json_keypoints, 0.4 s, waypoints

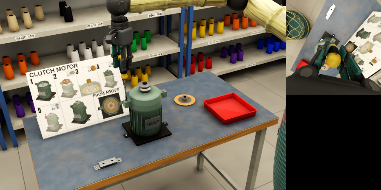R 799 75 355, 0 -1 -100, 100 -7 1, 31. Base. Camera -16 837 882, 59 -63 -52, -74 -67 -3
{"arm": {"points": [798.7, 75.4, 475.0, 773.8, 76.2, 354.9, 824.7, 72.8, 355.2]}, "base": [0.0, 0.0, 0.000]}

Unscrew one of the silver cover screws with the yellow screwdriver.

{"arm": {"points": [795.5, 73.3, 471.9, 788.1, 66.0, 351.9, 802.2, 80.1, 351.8]}, "base": [0.1, 0.0, 0.000]}
